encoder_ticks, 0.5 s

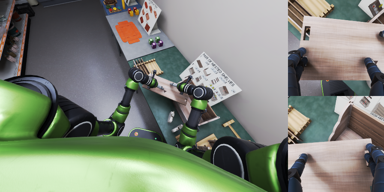R joints 3 -6 133 38 -88 101, 504 -176 231, 52 -5 -86, -21 -98 -7, 125, tips 0 -72 146, 12 71 147, -12 70 147. L joints -16 1 126 43 -97 99, 485 21 231, 42 -17 -89, -27 -96 6, 124, tips 0 72 146, 12 -71 146, -12 -69 148. Torso joints 678. Base. Camera 92 12 861, 41 9 -91, 21 -98 0
2078,1976,3563,2480,1047,3199,125,0,-72,146,12,71,147,-12,70,147,1868,2064,3487,2541,947,3169,124,0,72,146,12,-71,146,-12,-69,148,678,0,0,2048

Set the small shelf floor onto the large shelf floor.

2078,1977,3567,2473,1040,3200,126,0,-72,146,12,71,147,-12,88,139,1868,2069,3487,2538,939,3170,126,0,71,146,12,-71,146,-12,-89,138,678,1,1,2045
